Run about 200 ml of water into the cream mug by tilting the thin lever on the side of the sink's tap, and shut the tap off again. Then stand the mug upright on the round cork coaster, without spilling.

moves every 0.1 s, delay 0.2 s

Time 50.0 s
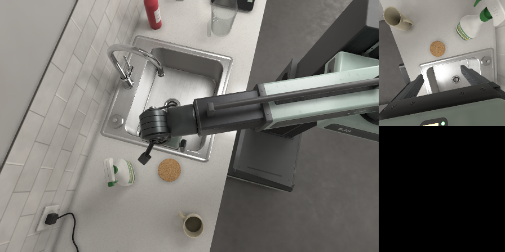C575 R479703287500600500404500526110e505636290

hold
R500500497500501501500
R501500493499503503500
R503499487498506507500
R505498480497508511500
R506496475496511512500
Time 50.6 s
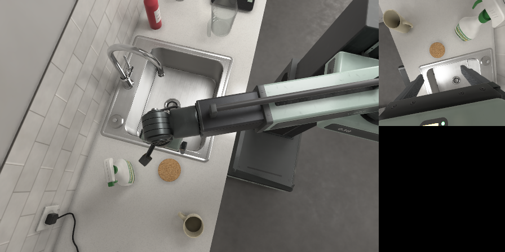C575 R480703285496600500404497529110e506636289

R506495473496512512500
R506494472495513512500
R506493472495514511500
R507492472494514510500
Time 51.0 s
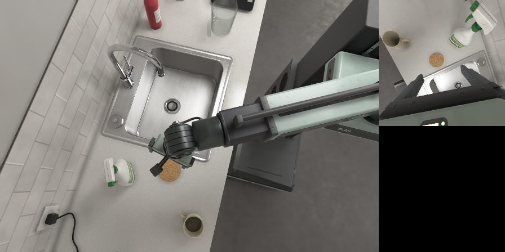C575 R482701274478598497413482545110e520636283

R507492471494514509500
R508492471493515508500
R508492471493515507500
R508493470493515506500
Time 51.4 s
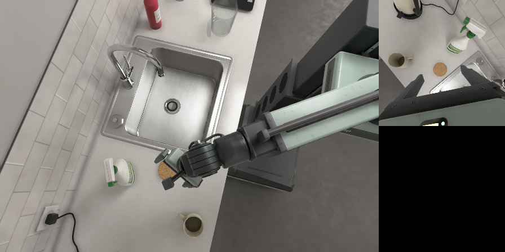C575 R485698261463593495428475565110e533636274

R509493470493516506500
R509494470493516505500
R509494471492516504500
R509495471492516504500
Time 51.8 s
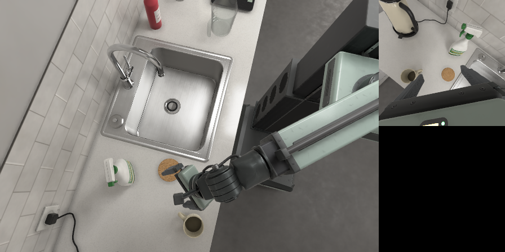C575 R489695248453588496449476582110e542636263

R509496471493516503500
R510497470493517502500
R510497470492517502500
R510497471493516502500
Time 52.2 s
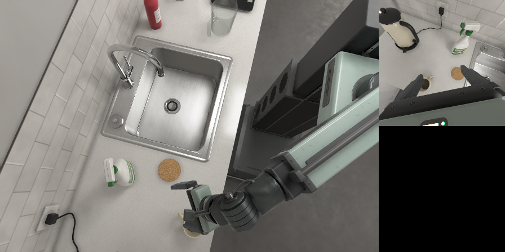C575 R493693235447585499472484595110e549636251

R510497471493516502500
R509498473493515502500
R508499477494513501500
R506499483496510501500
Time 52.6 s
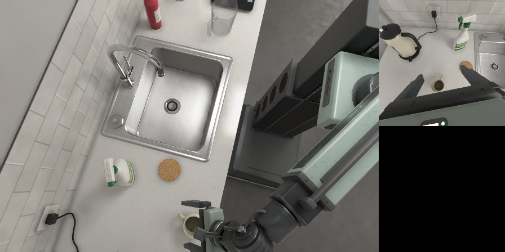C575 R498691221445583504500495600110e554636235

R503499489497507501500
R502500494
R501500498499501500500
hold
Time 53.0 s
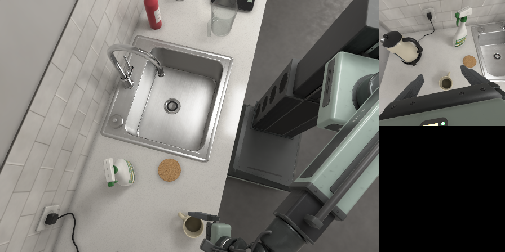C575 R500691215444583506511500599110e555636228

hold
R500501500
R500504500
R500509500e499509500
R500515500e499514500
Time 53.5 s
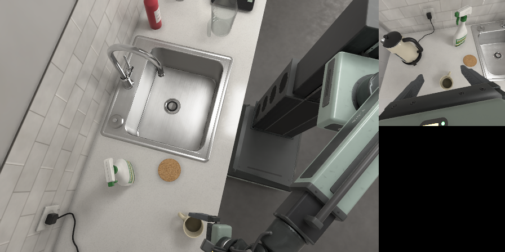C575 R500692215444583506511500599110e556636228

R500520500e499519500
R500525500e497522500
R500529500e495522500
R500529500e496522500
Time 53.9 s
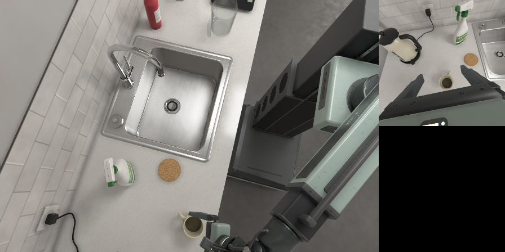C575 R500699215444583506511500599110e555642228

R500526500e498522500
R500526500e499522500
R500526500e499522500
R500525500e500522500
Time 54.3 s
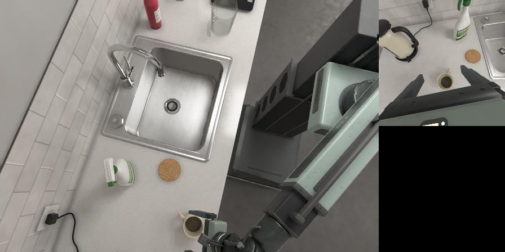C575 R500709215446584506511500599110e554652228

R500526500e499522500
R500525500e499522500
R500525500e500522500
R500526500e499522500
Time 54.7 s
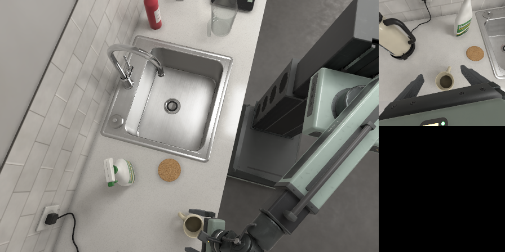C575 R500719215446584506511500599110e554662228

R500526500e499522500
R500525500e499522500
R501523500e501522500
R501519500e503521500
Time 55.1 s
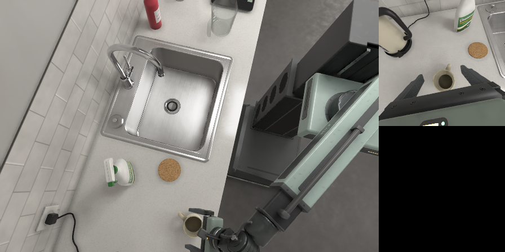C575 R499729215446584506511500599110e554672228

R500512500e502514500
hold
R500500500
hold
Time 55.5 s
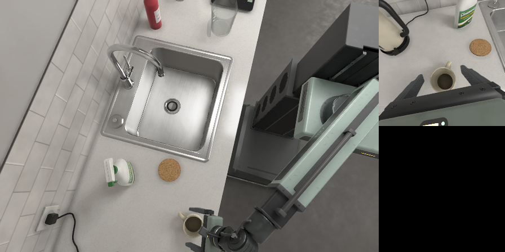C575 R500736215444583506511500599110e556681228

hold
R500501500
R500505500e499505500
R500513500e499513500
R499521500e498519500
